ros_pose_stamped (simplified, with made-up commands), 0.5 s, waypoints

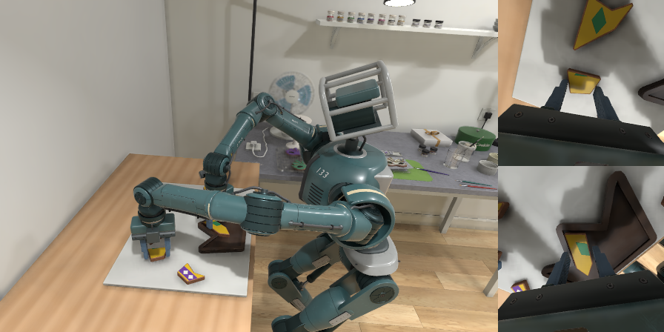R 442 84 49, 0 0 -100, -68 -73 0, 43. L 599 215 35, 0 0 -100, -98 -19 0, 49. Base. Camera 383 867 695, -4 -87 -49, -100 2 6
right_pose: {position: {x: 0.4421, y: 0.0843, z: 0.0495}, orientation: {x: 0.930, y: -0.368, z: 0.002, w: 0.001}}
right_gripper: {position: 0.0428}
left_pose: {position: {x: 0.5989, y: 0.2150, z: 0.0349}, orientation: {x: 0.771, y: -0.636, z: 0.000, w: 0.000}}
left_gripper: {position: 0.0487}
base: {forward: 0.0000, left: 0.0000, turn_left: 0.000}

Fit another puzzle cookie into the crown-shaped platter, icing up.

right_pose: {position: {x: 0.5378, y: -0.0300, z: 0.0632}, orientation: {x: 0.789, y: -0.615, z: 0.001, w: 0.000}}
right_gripper: {position: 0.0818}
left_pose: {position: {x: 0.5548, y: 0.1753, z: 0.0656}, orientation: {x: 0.912, y: -0.410, z: -0.003, w: -0.001}}
left_gripper: {position: 0.0449}
base: {forward: -0.0002, left: 0.0000, turn_left: 0.000}
